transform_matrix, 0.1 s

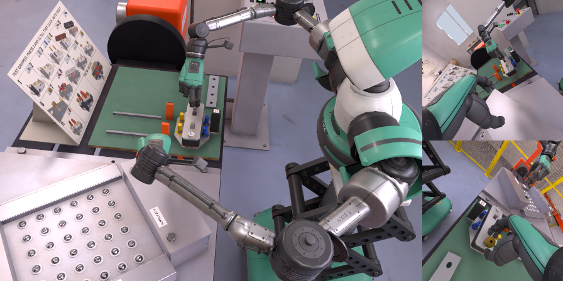R 490 -242 91, 0 -1 -100, 8 100 -1, 32, tips 15 23 124, 24 70 125, 7 70 125, -10 40 65, -21 39 59. L 560 116 178, 1 -21 -98, -4 98 -21, 67, tips 15 -6 125, 24 -88 126, 6 -88 125, -10 -40 66, -21 -39 59. Base. Camera 480 752 951, -4 -68 -73, -100 -2 7
right matrix: -0.996 0.085 0.000 0.490 0.085 0.996 -0.011 -0.242 0.000 -0.011 -1.000 0.091; gripper: 0.032; thumb: 0.015 0.023 0.124; index: 0.024 0.070 0.125; middle: 0.007 0.070 0.125; ring: -0.010 0.040 0.065; little: -0.021 0.039 0.059
left matrix: -0.999 -0.043 0.013 0.560 -0.045 0.977 -0.209 0.116 -0.004 -0.209 -0.978 0.178; gripper: 0.067; thumb: 0.015 -0.006 0.125; index: 0.024 -0.088 0.126; middle: 0.006 -0.088 0.125; ring: -0.010 -0.040 0.066; little: -0.021 -0.039 0.059
base: 0.000 0.000 0.000

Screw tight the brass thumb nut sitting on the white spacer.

right matrix: -0.909 -0.417 0.002 0.488 -0.417 0.909 -0.007 -0.240 0.001 -0.007 -1.000 0.091; little: -0.022 0.039 0.059
left matrix: -0.999 -0.043 0.013 0.560 -0.045 0.977 -0.210 0.117 -0.003 -0.210 -0.978 0.178; gripper: 0.068; ring: -0.010 -0.040 0.065
